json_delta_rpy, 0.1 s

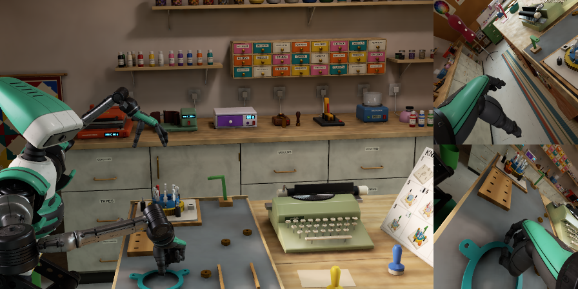R 480 -314 13, 0 0 -100, 25 97 0, 1, tips 18 35 106, 20 56 108, 7 44 64, -10 41 57, -22 41 52. L 418 431 200, 0 -1 -100, -100 0 0, 96, tips 15 12 123, 21 -106 124, 4 -106 125, -13 -107 122, -28 -104 102. Base. Camera 527 -1713 701, 7 97 -23, 100 -8 -2

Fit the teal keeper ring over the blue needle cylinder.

{"right": {"position": {"x": 0.0, "y": 14.4, "z": 7.1}, "rotation": {"roll": 0.0, "pitch": 0.0, "yaw": -1.3}, "grip": 0.00}}
